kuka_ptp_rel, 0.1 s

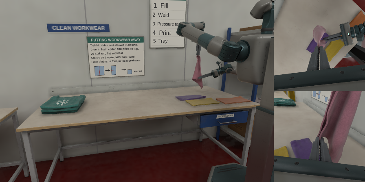R joints 51 30 -68 118 31 -42 30, 615 85 1000, 51 78 -37, 83 -55 0, 3. L joints 116 21 -97 79 113 -97 12, 653 96 1227, 1 0 -100, -72 -70 0, 4. Torso joints 744. Base. Camera -856 1016 1285, 95 -19 -24, -20 -98 -2

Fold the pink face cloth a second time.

R: PTP_REL {A1 0.35, A2 0.38, A3 -0.16, A4 0.22, A5 0.41, A6 -0.30, A7 -0.16}
R: GRIP(4.1)
L: PTP_REL {A1 -0.01, A2 -0.03, A3 0.00, A4 -0.05, A5 -0.01, A6 0.00, A7 -0.02}
L: GRIP(4.9)
